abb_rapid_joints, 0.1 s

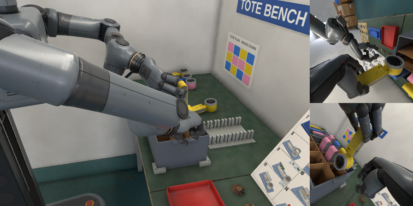R joints 18 115 -45 119 -118 -2 -141, 489 -329 964, 33 11 -94, 89 29 35, 18, tips 17 29 123, 25 64 124, 6 64 124, -13 41 66. L joints 75 24 -83 111 5 -55 6, 497 -231 1077, 91 -13 -40, 16 99 5, 34, tips 17 -18 124, 26 -70 125, 6 -68 124, -13 -42 56. Torso joints 674. Base. Camera 205 -813 1403, 29 81 -50, 94 -34 -1
T_ROB_R: MoveAbsJ [17.5,115.4,-45.1,119.3,-117.9,-1.8,-140.7], vmax, fine, tool0;
T_ROB_R: g_MoveTo 18.2;
T_ROB_R: Set_thumb [16.6,29.3,123.2];
T_ROB_R: Set_index [25.1,64.2,124.3];
T_ROB_R: Set_middle [5.6,63.8,124.3];
T_ROB_R: Set_ring [-13.1,40.5,66.5];
T_ROB_L: MoveAbsJ [75.4,23.6,-82.9,111.3,5.0,-55.0,6.2], vmax, fine, tool0;
T_ROB_L: g_MoveTo 33.9;
T_ROB_L: Set_thumb [17.0,-18.4,123.6];
T_ROB_L: Set_index [25.6,-69.5,124.8];
T_ROB_L: Set_middle [5.6,-68.2,124.3];
T_ROB_L: Set_ring [-13.5,-42.1,56.4];
Set_torso [674.2];
Set_base [0.0,0.0,0.0];

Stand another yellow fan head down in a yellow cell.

T_ROB_R: g_MoveTo 17.9;
T_ROB_R: Set_thumb [16.7,29.4,123.2];
T_ROB_R: Set_index [24.8,64.2,124.3];
T_ROB_R: Set_middle [5.6,63.5,124.3];
T_ROB_R: Set_ring [-13.3,40.8,65.9];
T_ROB_L: MoveAbsJ [75.3,22.5,-84.0,110.7,4.8,-57.3,6.1], vmax, fine, tool0;
T_ROB_L: g_MoveTo 19.5;
T_ROB_L: Set_thumb [20.3,-51.6,113.4];
T_ROB_L: Set_index [24.6,-51.8,119.6];
T_ROB_L: Set_middle [5.6,-51.5,117.5];
T_ROB_L: Set_ring [-13.4,-42.1,56.3];
